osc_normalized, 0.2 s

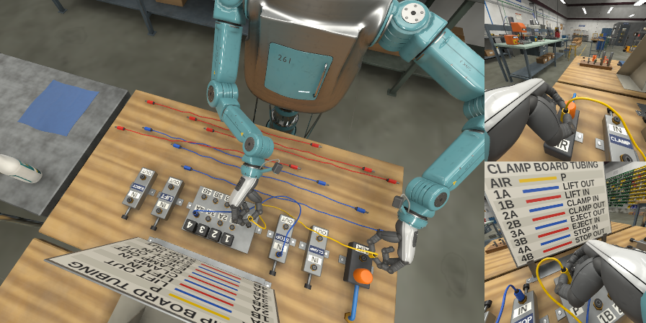R 625 15 119, 53 56 -64, 74 -68 2, 1, tips 18 35 106, 19 57 108, 6 45 63. L 602 359 109, 40 -55 -73, -81 -59 0, 2, tips 17 -34 107, 18 -58 108, 6 -45 63. Base. Camera 746 30 806, -39 -14 -91, -33 94 0

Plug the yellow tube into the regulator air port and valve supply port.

[0.006, 0.029, -0.168, 0.073, -0.041, -0.021, 1.00, 0.000, 0.000, 0.000, 0.000, 0.000, 0.000, 0.000, 0.000, 0.000, 0.008, 0.000, -0.104, -0.057, -0.039, -0.002, 0.99, -0.001, 0.007, 0.004, -0.003, -0.006, 0.006, 0.000, 0.000, 0.000, 0.000, 0.000, 0.000]
